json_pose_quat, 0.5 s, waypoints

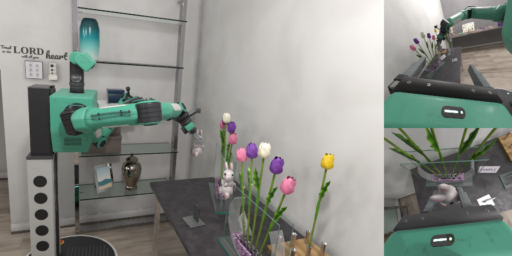R 705 -167 1100, 63 -3 -78, -5 -100 0, 48. L 402 356 1194, 32 -95 -7, -87 -26 -41, 110. Base. Camera 252 -1663 1528, 26 94 -23, 97 -24 8
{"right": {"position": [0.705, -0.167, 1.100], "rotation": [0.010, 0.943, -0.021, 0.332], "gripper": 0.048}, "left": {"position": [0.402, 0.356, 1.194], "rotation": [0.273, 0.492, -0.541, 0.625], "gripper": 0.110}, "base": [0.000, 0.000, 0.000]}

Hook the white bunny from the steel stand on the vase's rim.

{"right": {"position": [0.780, -0.017, 1.138], "rotation": [0.029, 0.940, -0.089, 0.328], "gripper": 0.040}, "left": {"position": [0.402, 0.357, 1.194], "rotation": [0.273, 0.492, -0.542, 0.625]}}
